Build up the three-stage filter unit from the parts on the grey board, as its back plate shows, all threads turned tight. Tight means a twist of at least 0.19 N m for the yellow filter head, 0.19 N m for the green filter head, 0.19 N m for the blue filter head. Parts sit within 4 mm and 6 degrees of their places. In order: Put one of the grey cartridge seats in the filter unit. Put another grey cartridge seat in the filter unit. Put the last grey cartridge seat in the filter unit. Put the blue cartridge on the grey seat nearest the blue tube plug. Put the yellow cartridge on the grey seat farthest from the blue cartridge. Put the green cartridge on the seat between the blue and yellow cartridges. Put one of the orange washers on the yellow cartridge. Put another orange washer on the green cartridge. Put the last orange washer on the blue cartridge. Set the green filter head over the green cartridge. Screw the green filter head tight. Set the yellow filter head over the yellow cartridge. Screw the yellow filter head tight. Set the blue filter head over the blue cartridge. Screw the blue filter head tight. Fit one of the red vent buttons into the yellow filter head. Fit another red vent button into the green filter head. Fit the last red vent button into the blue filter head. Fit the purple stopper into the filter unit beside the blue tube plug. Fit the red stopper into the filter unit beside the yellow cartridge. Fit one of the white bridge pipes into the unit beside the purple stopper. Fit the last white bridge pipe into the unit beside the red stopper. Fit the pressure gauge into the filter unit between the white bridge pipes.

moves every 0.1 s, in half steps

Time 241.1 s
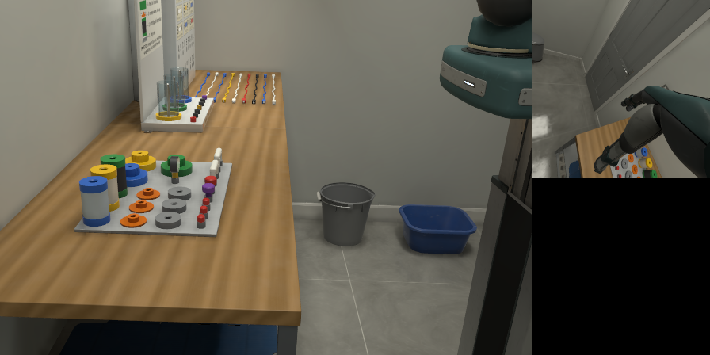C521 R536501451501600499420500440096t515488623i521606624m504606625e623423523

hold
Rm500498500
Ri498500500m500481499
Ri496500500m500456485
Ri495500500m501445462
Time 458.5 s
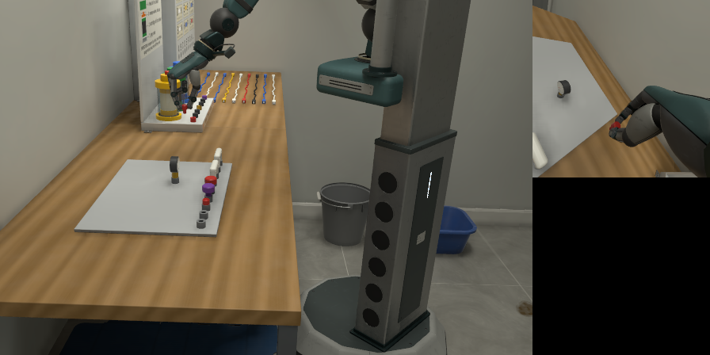C521 R446584607500600500404500470003t515534624i516559625m507544563e531469638

R471476631502526499500
R471476631502526499500
R471474631500526500500
R471474631500524500500
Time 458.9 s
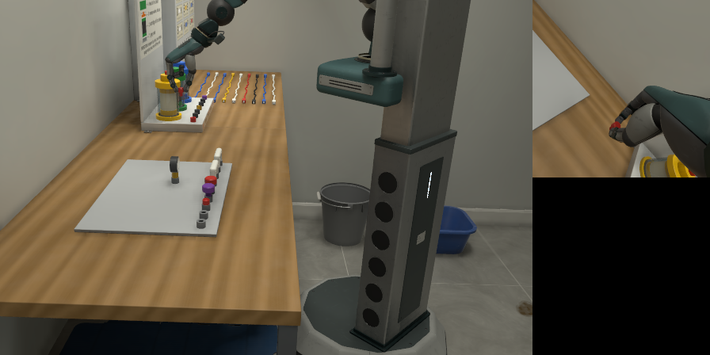C521 R440579634500600499401500490003t515534624i516559625m507544563e532466648

R472476633502524499500
R472476633502524499500
R473476630501524502500
R473474630501524502500
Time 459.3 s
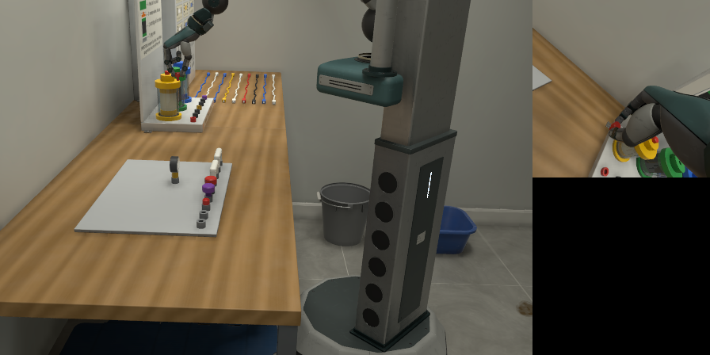C521 R434574662500600500400500508003t515534624i516559625m507544563e532466658

R474474632500522500500
R474478632500522500500
R475484633501522502500
R476492631501520502500
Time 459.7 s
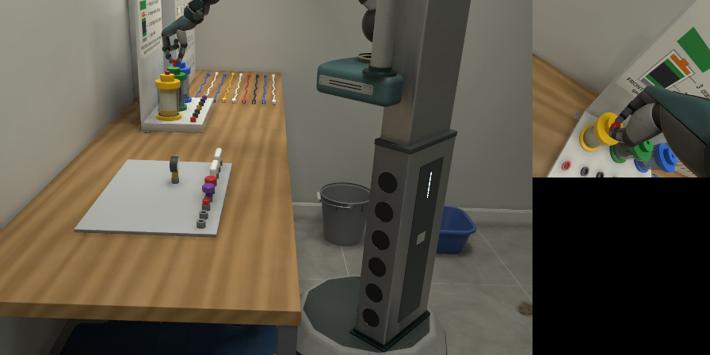C521 R428569690500600500403500525003t515534624i516559625m507544563e530470668

R475502626502518499500
R478512620502516499500
R481514600501514502500
R487514580501512502500
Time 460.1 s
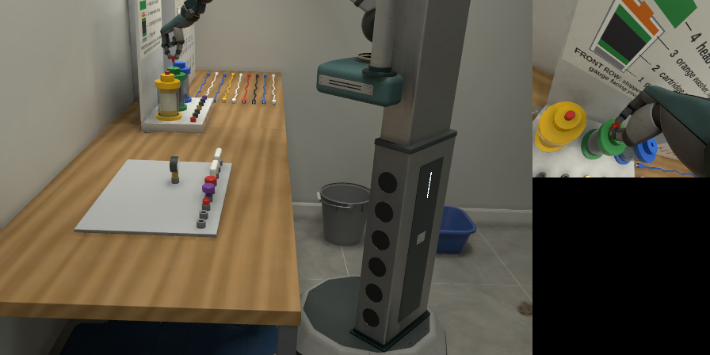C521 R423571714501600500407501537003t515534624i516559625m507544563e524478678

R491514554501508502500
R495516532
R499510516
hold
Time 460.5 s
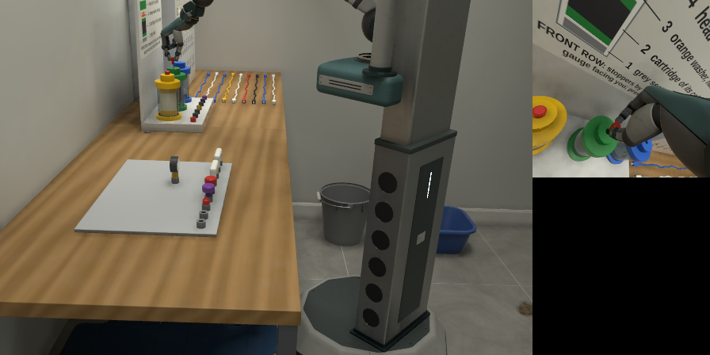C521 R422574722500600500409500541003t515534624i516559625m507544563e522482682

R501500502
hold
R500502500
R502510499500502500500
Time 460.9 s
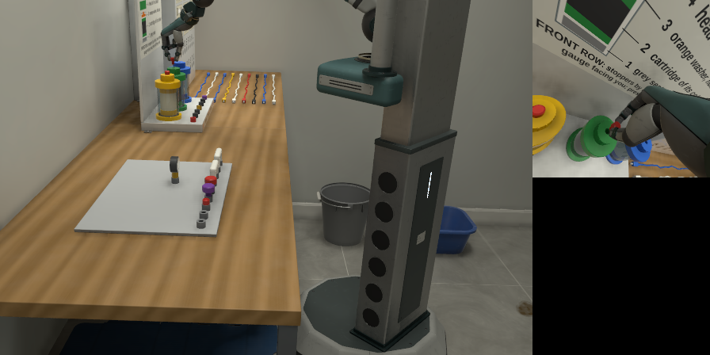C521 R422574723500600500409500541003t515534624i516559625m507544563e522482682

R503520501499502503500
R503522501
R502518499
R500510500
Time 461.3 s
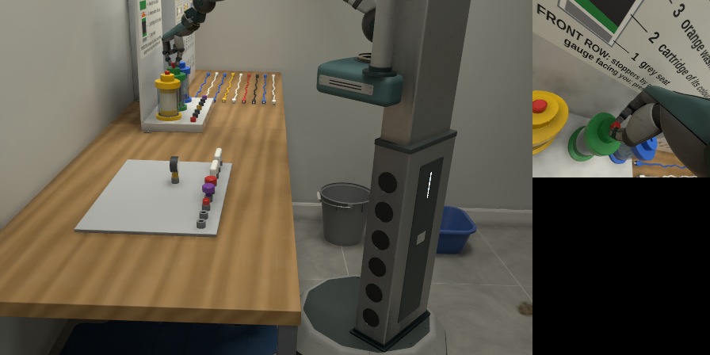C521 R422578722499600500409499541003t515534624i516559625m507544563e521483682

R500504500
hold
hold
Rt502510497i502490497m500501500
Rt500503499i500497499m500501500
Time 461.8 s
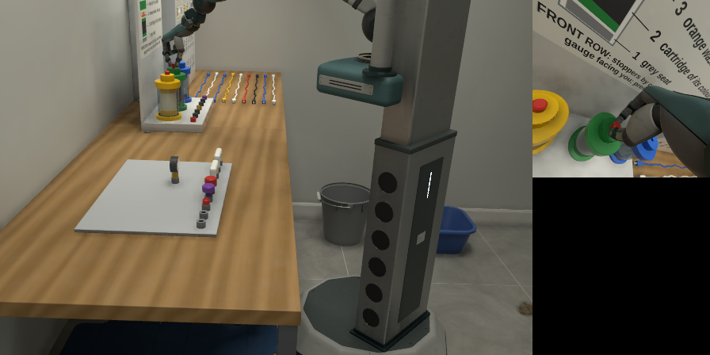C521 R422579722499600500409499541003t515534624i516559625m507544563e521484682

Rt500499500i500501500m500499500
Rt500497500i500503500m500499500
R498494501499500498500t500496500i500503500
R499486503t500502500i500497500m499500511
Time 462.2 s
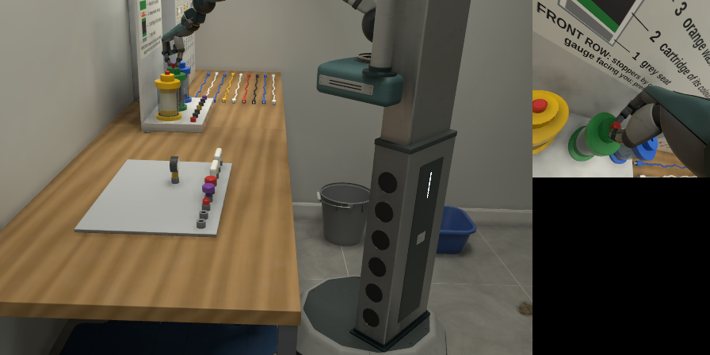C521 R422578723499600500409499541007t515531624i516562625m507544563e521484682

R499484503t500508498i501492498m500500510
R499486503t501514497i502487496m500500504
Rt499503500i500496500m500500503
Rt499499502i499501502
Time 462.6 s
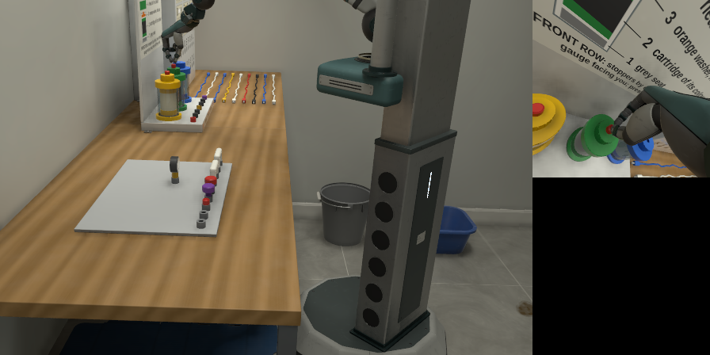C521 R422575723500600500409500541000t516539623i517553624m506543571e522483682

Rt499499502i499501502
Rt500502501i500497501
R500500500t501505500i501495500
R500502500t500503499i500497499
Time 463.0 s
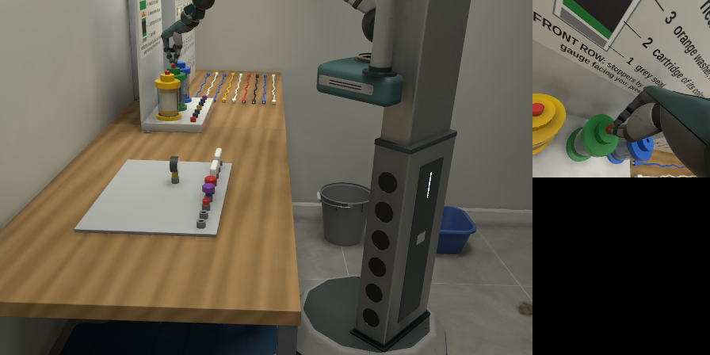C521 R422575723500600500409500541000t515539625i516553626m506543574e521483682

R500508500t501509497i502492497m500500499
R500516500m500500497
R500518500t500505500i500499500
R500524500t501507499i500498500
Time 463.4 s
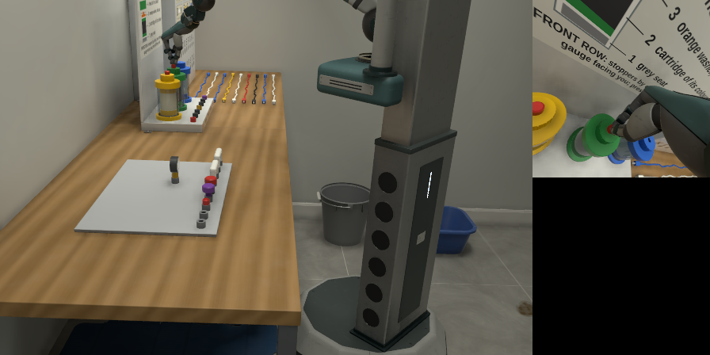C521 R422577723499600500409499541000t515539625i518549625m506543572e521484682

R500530500t500506499i499499500
R500536500t502517494i503485494m500500498
Rm500500497
R499536503m500500497
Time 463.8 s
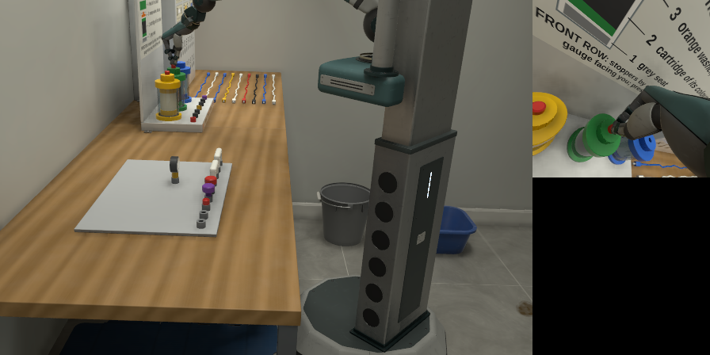C521 R422577723498600500409498541000t514541625i517550625m506543569e521484682

Rm500500497
Rm500500497
R499532503m500500497
R499516503m500500497
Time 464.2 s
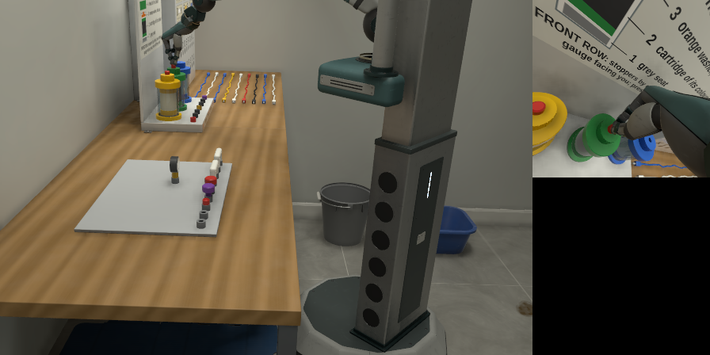C521 R422577723499600500409499541000t514541625i517550625m506543565e521484683

R500494500m500501498
R501468494499498498500m500501498
R505450479500496500500t501503499i500501500m500501501
R513466448501492502500m500500505
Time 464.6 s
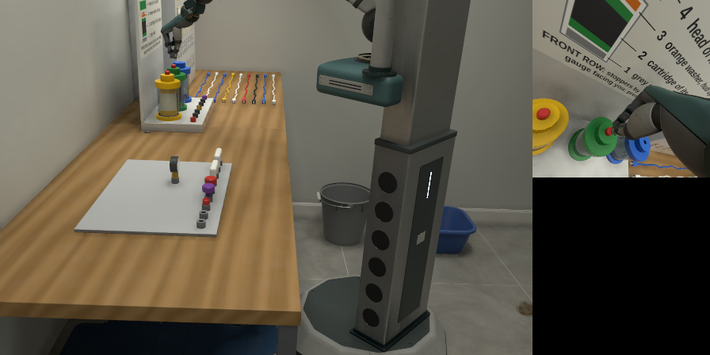C521 R422570719500600500408500540000t514541625i517551626m506544564e523481681

R519496419500488500500t502508498i501496499m500499507
R522506395500484500500t502516494i502485494m500500502
R528506379500482500500t502515495m500500498
R531506372499480498500t502507497i502492497m500500499
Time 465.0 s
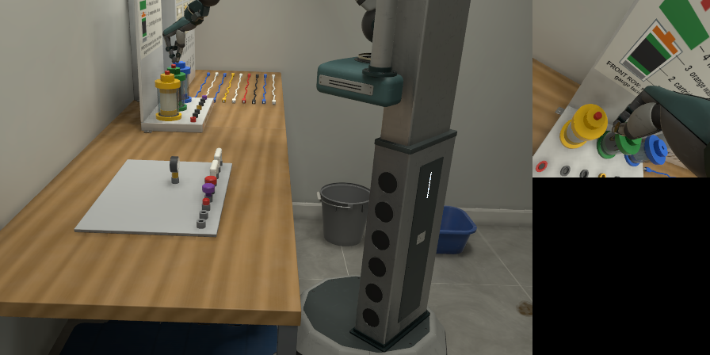C521 R428571696499600500404499528000t514542624i517551626m506544567e528472672

R530512370499480498500t502493500i500506500m500500504
R527518373499480498500t501483500i498518501m500500506
R528522371500478500500t501483500i499517500m500500506
R529526369500478500500t500488500i499512500m500500502
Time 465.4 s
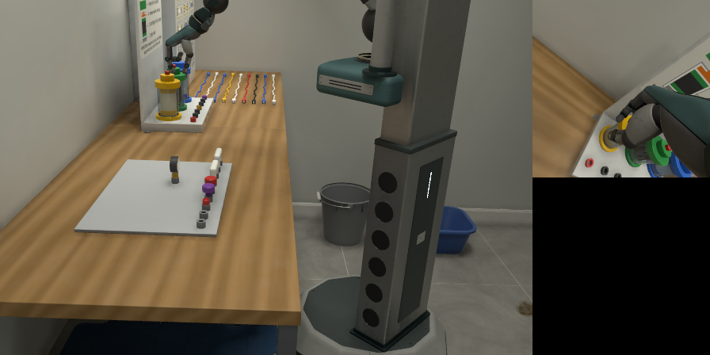C521 R435575669500600501401500512013t515527624i516567626m506544574e531467662

R527526370499478498500m500500501
R528528371499476498500t500499500
R528528371500476500500m500500501
R530526370498476501500
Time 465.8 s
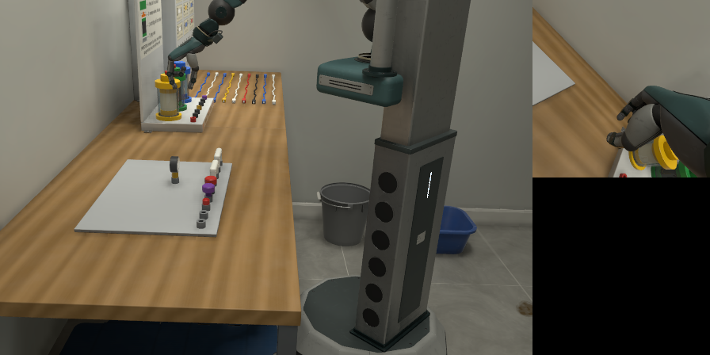C521 R441581642500600500400500493016t515525624i516569626m506544574e532467652

R530526370500476500500
R530528370499474498500
R529528369499474498500
R530526370498474501500
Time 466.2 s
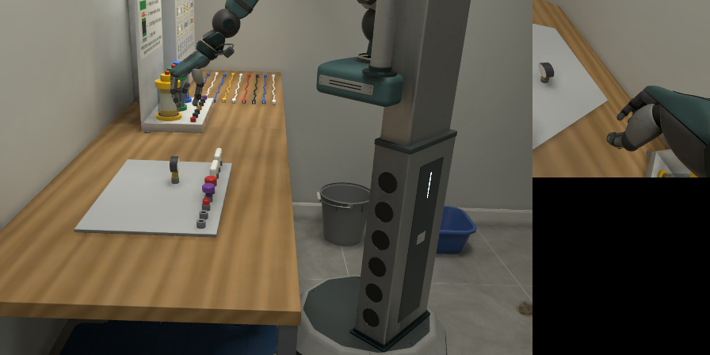C521 R447587614500600500403500474016t515525624i516569626m506544574e531468642

R530526370498476501500
R530526370499476498500
R530526370500474500500
R532526369498476501500
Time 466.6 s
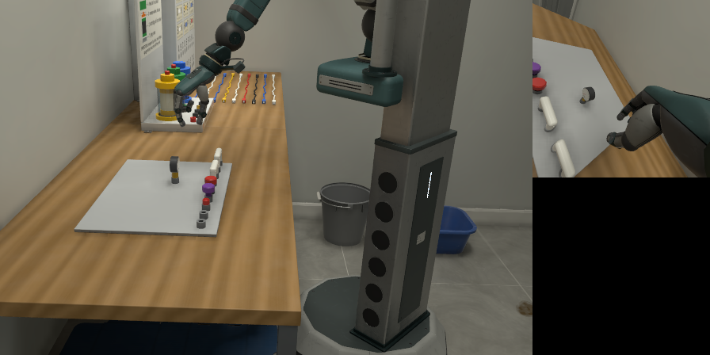C521 R453593587500600500410500456016t515525624i516569626m506544574e530473630

R533528371498476501500
R531528372500476500500
R531526372499478498500
R533526371497480499500
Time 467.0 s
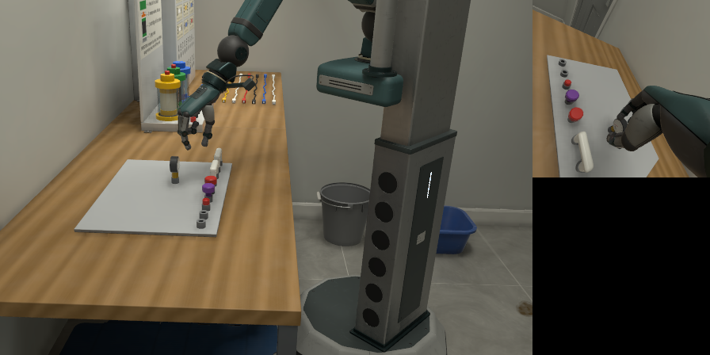C521 R460599560501600500419501441016t515525624i516569626m506544574e529481616

R532526374498480501500
R531526379498480501500
R528526386500482500500
R524526404498486501500
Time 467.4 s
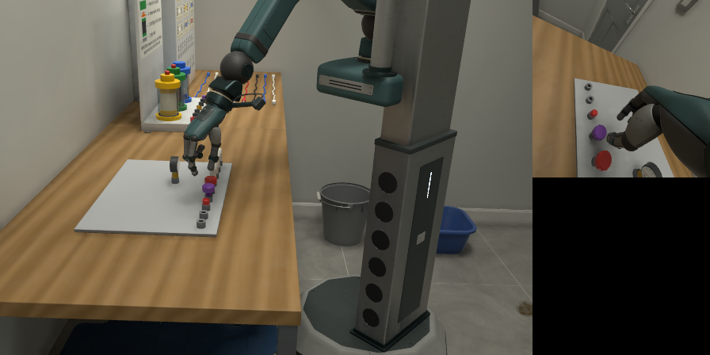C521 R466605534501600501428501430016t515525624i516569626m506544574e530491604

R520526426498490501500
R513528452498494501500
R506526477
R503514491500498500500
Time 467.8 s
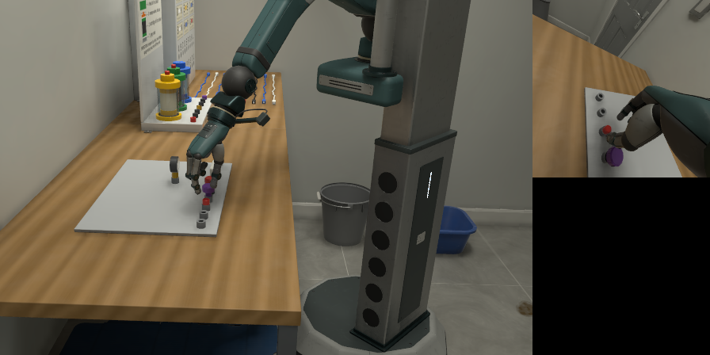C521 R468611525500600500431500427016t515525624i516569626m506544574e530499598

hold
hold
R501500502
R500502500
R500510500
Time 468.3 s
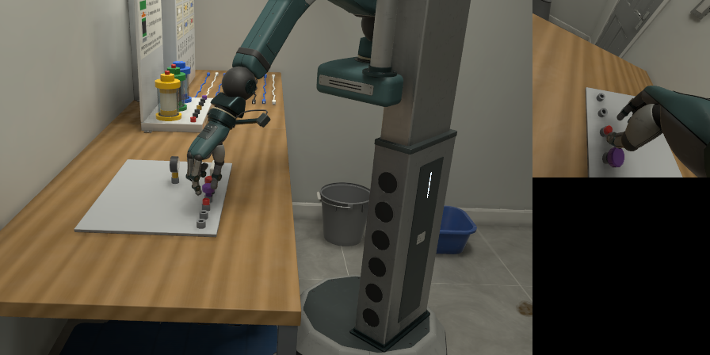C521 R468611525500600500432500427016t515525624i516569626m506544574e530500597

R498520501
R497526499498500501500
R497526499t500505500i500495500
R500520500
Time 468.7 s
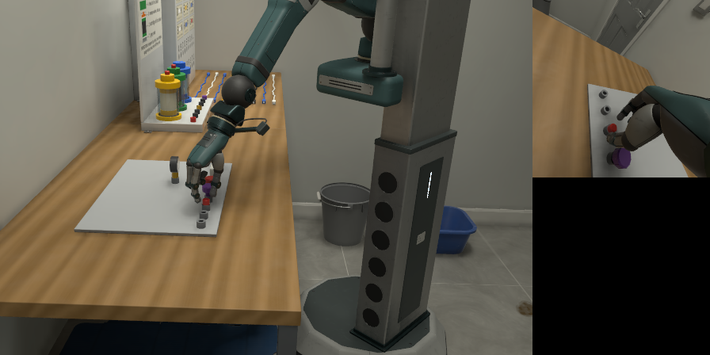C521 R468616525500600500431500427015t515526624i516568626m506544574e529504596

R501514502t500505500i500495500
Rt500504500i500494500
R501502502t500504500i500494500
Rt500504500i500494500
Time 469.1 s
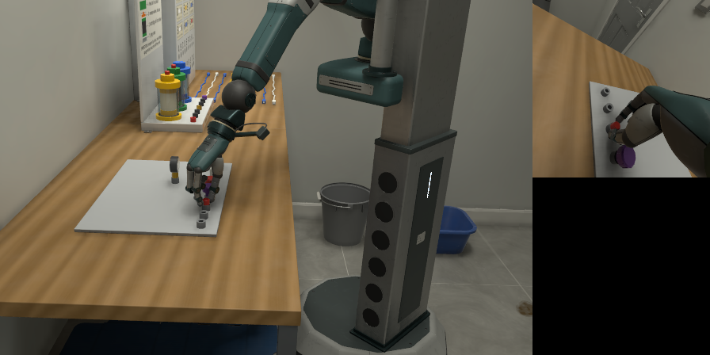C521 R468618525500600500431500427006t515531624i516561626m506544574e529505596

R500500500t500502500
Rt500504499i501494498m500500499
Rt501509497i502489496m500500497
Rt501514496i502487495
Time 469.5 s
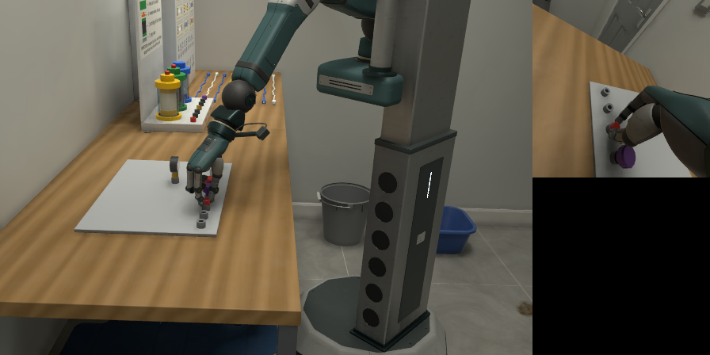C521 R468618525500600500431500427004t515532625i516558626m506544573e529505596

Rt501514495m500500497
R500496500t501514496i502487496m500500497
R500480500m500500497
R501458502i502486495m500500497
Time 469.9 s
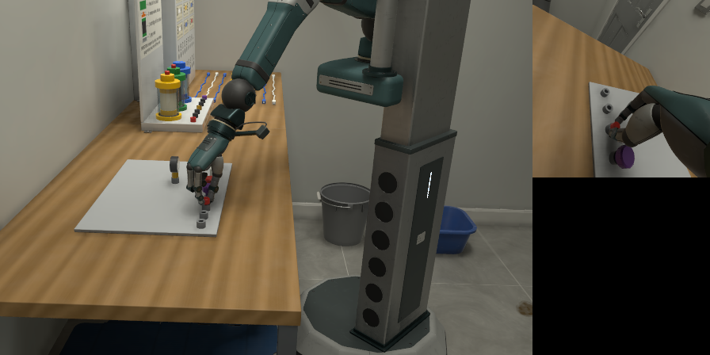C521 R468616525500600500431500427003t515533624i516559626m507544570e529504596

R501436504
R498428511502502499500m500500497
R492446542502506499500
R484468576500510500500
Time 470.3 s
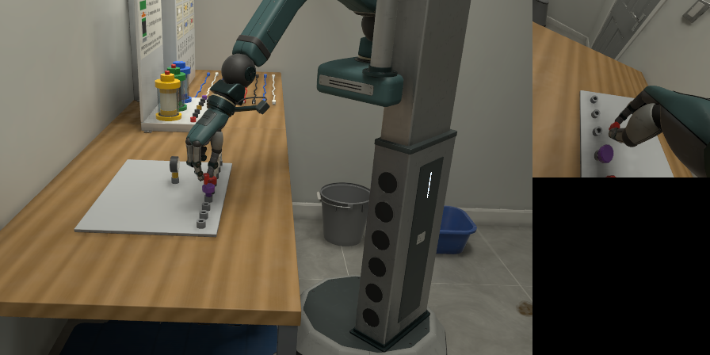C521 R467603529500600500430500429003t515533624i516558626m507544566e531493601

R479478604500516500500i502487495m500500497
R476478621500518500500
R475478626502520499500
R473478627502522499500
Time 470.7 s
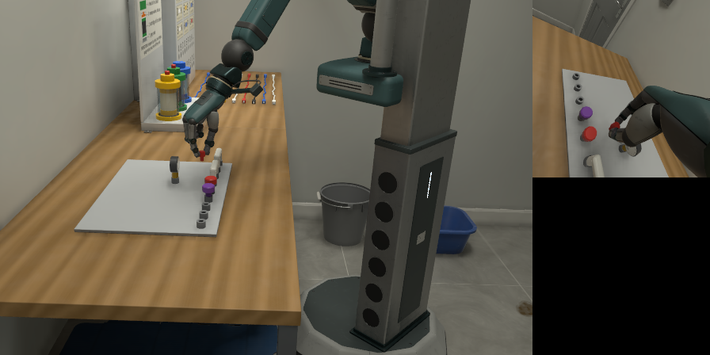C521 R462598554500600500421500438003t515533624i516558626m507544564e531482612

R472478629500522500500
R471478631502522499500
R473476630502522499500
R473476630502524499500
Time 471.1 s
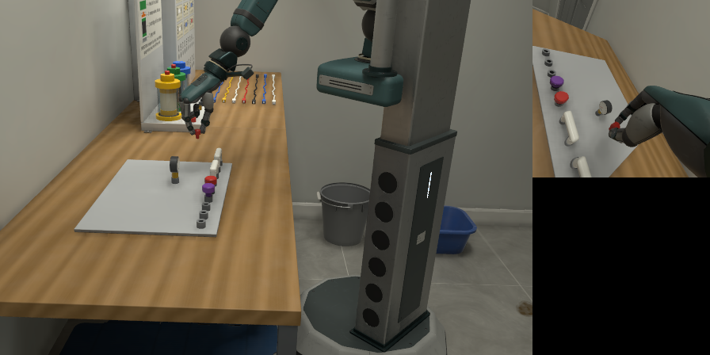C521 R457593581500600500412500453003t515533624i516558626m507544564e531474626

R471478631500526500500
R470478632500526500500
R471478634502526499500
R472478633502526499500
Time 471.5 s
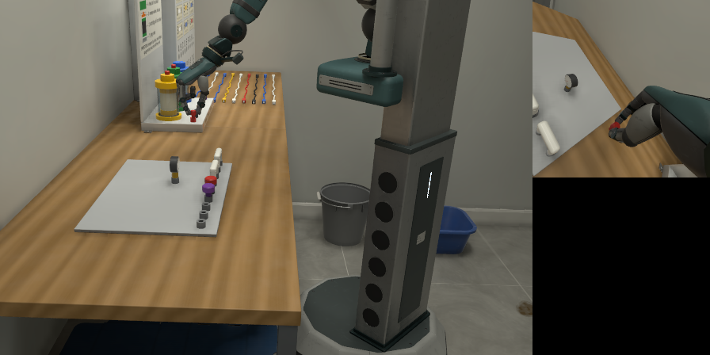C521 R451588609500600499404500471003t515533624i516558626m507544564e532469638

R472476633501526502500
R471476631501526502500
R472478633502526499500
R472478633502526499500
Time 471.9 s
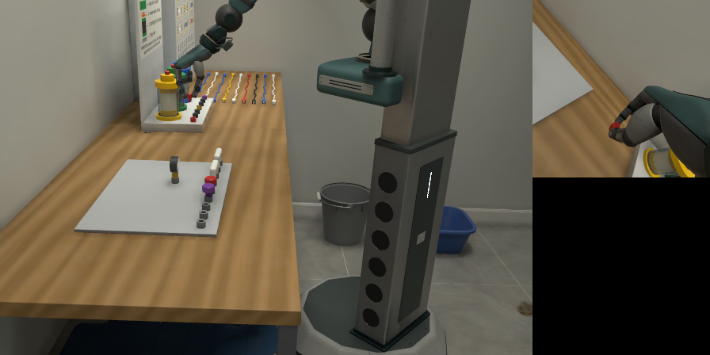C521 R446583636500600499400500491003t515533624i516558626m507544564e533466649

R472478633500526500500
R473476635501526502500
R475476633502524499500
R474478632502524499500
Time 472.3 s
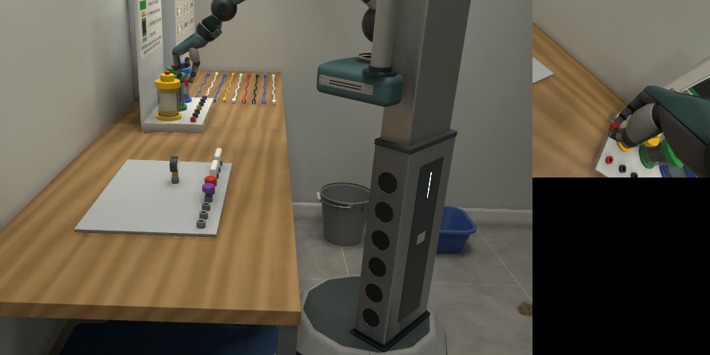C521 R440578664500600500400500510003t515533624i516558626m507544564e533466659

R474478632501524502500
R475476633501522502500
R475478633502522499500
R476478631500522500500
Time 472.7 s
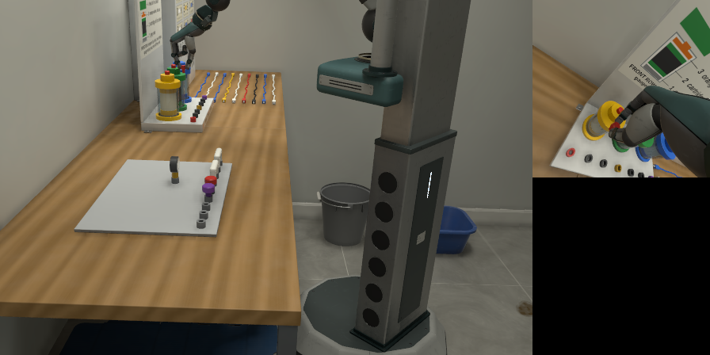C521 R434573692500600500404501527003t515533624i516558626m507544564e531469669

R476478631501520502500
R477478632501518502500
R477484632500518500500
R476492631500518500500
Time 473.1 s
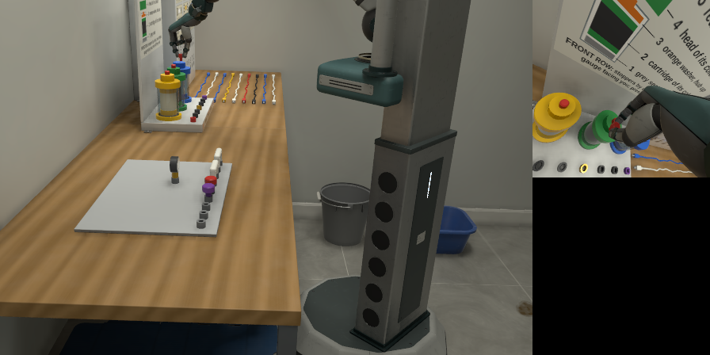C521 R429569720501600499409501541003t515533624i516558626m507544564e527475680

R478502624501516502500
R480510616501514502500
R483514599501512502500
R485514581501508502500
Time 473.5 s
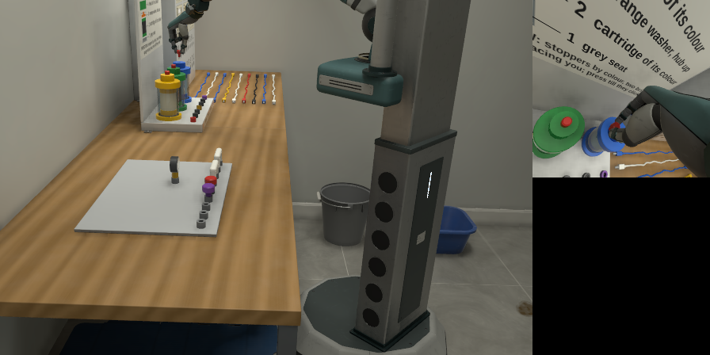C521 R424571744500600499414501551003t515533624i516558626m507544564e522488691

R491516554501506502500
R495516532
R499510516
hold
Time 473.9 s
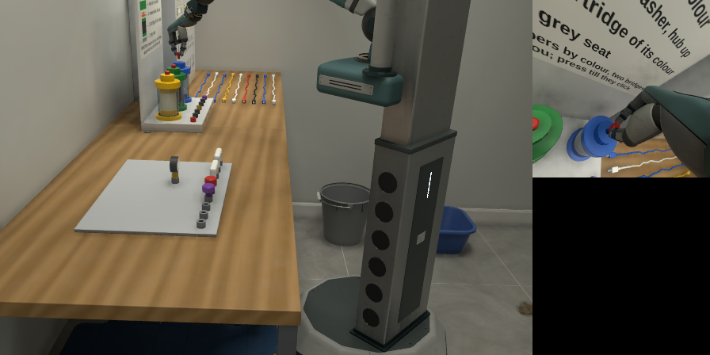C521 R422574753500600500416500554003t515533624i516558626m507544564e520495695

hold
hold
R502510499501500502500
R503520501
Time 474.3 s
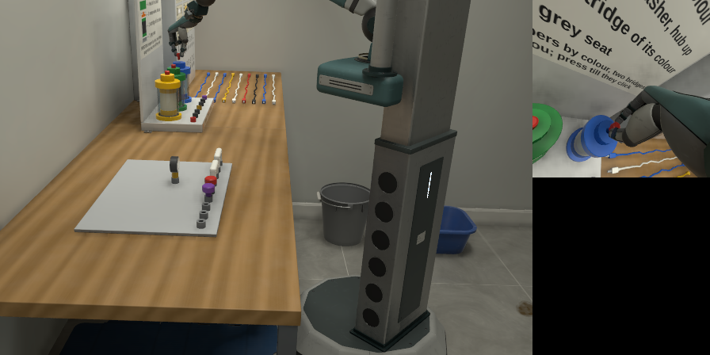C521 R423575753499600500416499554003t515533624i516558626m507544564e520495695

R501520502
R500516500
R500510500498502501500
R500504500
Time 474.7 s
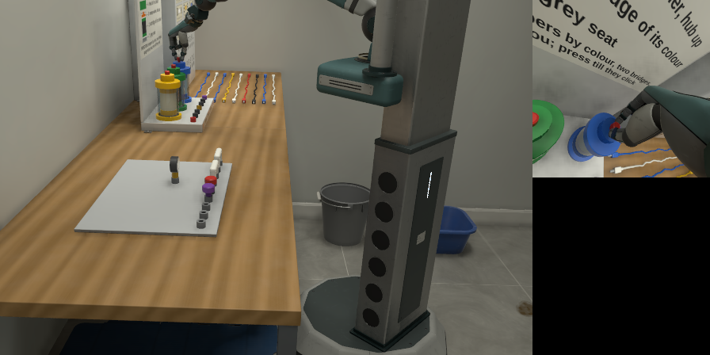C521 R422578753499600500416499555003t515533624i516558626m507544564e519496695

R500500500500500500500
hold
Rt501511497i502491497m500501499
R500500500t500504499i500497499m500500499
Rt500499500i500501500m500499500
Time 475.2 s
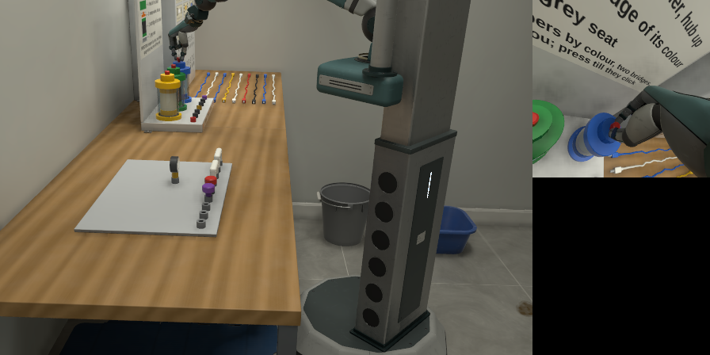C521 R422578753499600500416499554004t515533624i516559626m507545563e519496695

Rt500496500i499503500m500499501
Rt500495500i500504500
R500494500
R500486500t500506500i501494500m499500511
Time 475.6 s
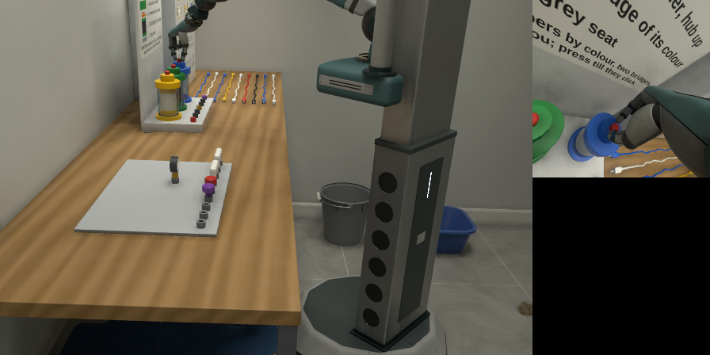C521 R422578753499600500416499554010t515528625i516563626m507544564e519496695

R500484500501498497500t500507500i500494500
R500488500i501493500
Rt500505500i501493500
Rt500505500i501494499
